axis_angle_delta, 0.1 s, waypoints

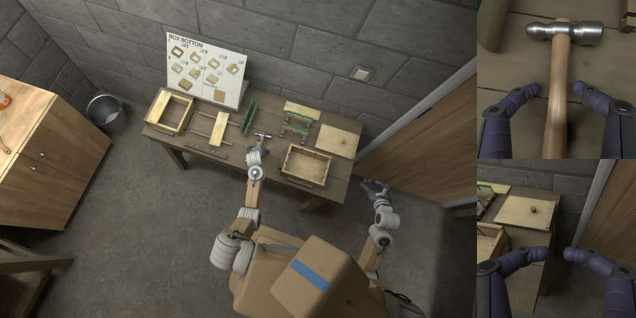R 521 -215 205, 81 12 -58, 14 -99 0, 15, tips 0 -16 130, 0 16 131. L 562 326 18, 55 5 -83, 18 -98 6, 40, tips 0 29 146, 0 -28 147. Base. Camera 49 241 1385, 29 12 -95, 34 -94 -1

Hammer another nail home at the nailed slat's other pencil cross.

right position: 0.0 0.0 0.0; rotation: 0.05 -0.44 0.90 0.7; thumb: 0.0 0.0 0.0; index: 0.0 0.0 0.0
left position: 0.3 -0.2 0.2; rotation: 0.30 -0.60 -0.75 6.7; gripper: 4.1; thumb: 0.0 0.0 0.0; index: 0.0 -0.1 0.0
base: 0.0 0.0 0.0
